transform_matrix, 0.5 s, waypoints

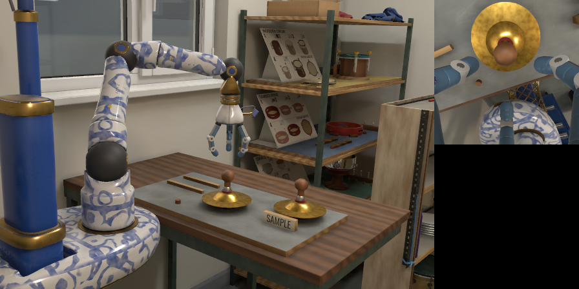R 458 -86 1062, 0 0 -100, -80 -60 0, 70, tips 0 -43 145, 37 21 145, -37 22 145. Base. Camera -712 -1019 1433, 75 62 -23, 65 -76 3
matrix: 0.605 -0.797 0.004 0.458 -0.797 -0.605 0.002 -0.086 0.001 -0.004 -1.000 1.062; gripper: 0.070; thumb: 0.000 -0.043 0.145; index: 0.037 0.021 0.145; middle: -0.037 0.022 0.145
base: 0.000 0.000 0.000

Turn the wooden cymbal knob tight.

matrix: 0.605 -0.796 -0.002 0.458 -0.796 -0.605 0.005 -0.086 -0.005 -0.002 -1.000 1.096; middle: -0.037 0.021 0.145
